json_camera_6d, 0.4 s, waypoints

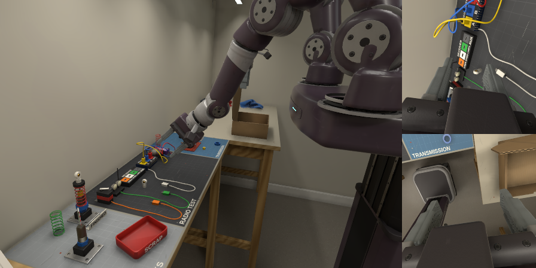R 200 -228 1078, -5 94 33, 27 -31 91, 94. L -110 43 772, -70 57 42, 66 75 9, 50. Base. Camera 1281, 4 -94 -33
{"right": {"position": [0.200, -0.228, 1.078], "rotation": [-0.961, -0.135, 0.241, 0.272, -0.309, 0.911], "gripper": 0.094}, "left": {"position": [-0.110, 0.043, 0.772], "rotation": [0.267, -0.341, 0.901, 0.661, 0.746, 0.087], "gripper": 0.050}, "base": [0.000, 0.000, 0.000]}

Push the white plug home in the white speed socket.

{"right": {"position": [0.200, -0.228, 1.078], "rotation": [-0.961, -0.136, 0.241, 0.272, -0.309, 0.911], "gripper": 0.094}, "left": {"position": [-0.100, 0.072, 0.752], "rotation": [0.629, 0.329, 0.704, 0.205, 0.803, -0.559], "gripper": 0.050}, "base": [0.000, 0.000, 0.000]}
